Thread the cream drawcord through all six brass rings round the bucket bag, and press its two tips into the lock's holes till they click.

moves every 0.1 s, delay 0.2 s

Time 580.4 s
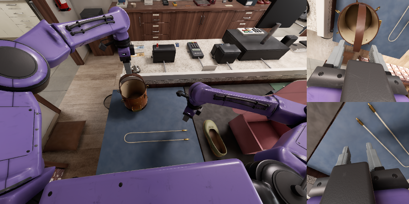C556 R548645317500600500451500413040e622577281 L466598368500600500518500402060e431538292 E494556

R501528491501479501500
R501513496501490500500
hold
hold
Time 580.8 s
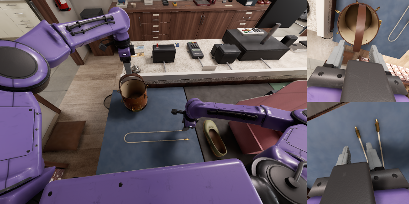C556 R548663311500600500493500400040e622583280 L466598368500600500518500402060e430538292 E494556

R499499500500500500500
R499500500500500500491 L500501500500500500495
R499510500 L499511500500499500500
R498523500500500500492 L498524500500497500488
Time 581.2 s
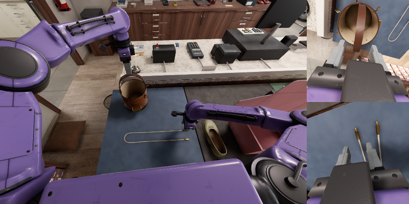C556 R548663311500600500496500400039e622583280 L466598368500600500518500402060e430538292 E494556

R498532499 L498533500
R497533499500500500497e493514507 L498534500
R498528500e496512504 L499524500
R499521500e496512502 L500512499
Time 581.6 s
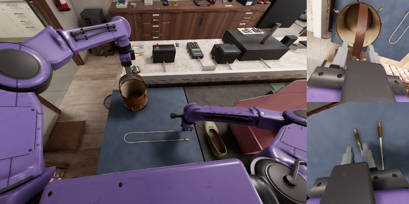C556 R548671311500600500496500400020e621585282 L465606368500600500521500402044e430539293 E494556

R500513500e498506501
R500506499
hold
hold
